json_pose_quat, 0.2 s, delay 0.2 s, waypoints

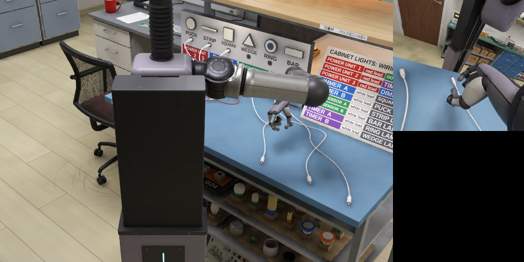R 200 -399 949, -43 -18 -89, -44 90 3, 12, tips 15 22 91, 14 57 92, 6 37 62, -8 34 56. Base. Camera -1185 -74 1796, 85 -2 -52, -2 -100 1
{"arm": {"position": [0.200, -0.399, 0.949], "rotation": [0.236, 0.221, -0.946, 0.038], "gripper": 0.012, "thumb": [0.015, 0.022, 0.091], "index": [0.014, 0.057, 0.092], "middle": [0.006, 0.037, 0.062], "ring": [-0.008, 0.034, 0.056]}, "base": [0.000, 0.000, 0.000]}

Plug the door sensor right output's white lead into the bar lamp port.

{"arm": {"position": [0.171, -0.368, 0.929], "rotation": [0.236, -0.042, -0.971, -0.014], "gripper": 0.013, "thumb": [0.013, 0.021, 0.091], "ring": [-0.008, 0.034, 0.055]}}
